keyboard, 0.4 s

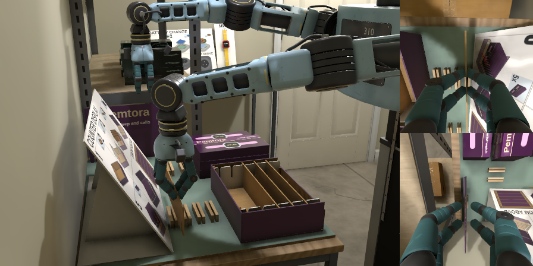R -178 284 1227, 0 100 0, 22 0 -97, 15, tips 19 -16 131, 19 15 130, -19 15 131, -19 -15 131. L -61 415 799, 0 100 0, -98 0 -22, 0, tips 19 6 131, 19 -7 131, -19 -6 131, -19 7 131. Base. Camera 525, -1 34 94, 100 2 0

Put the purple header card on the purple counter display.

L> d88 r37 w19
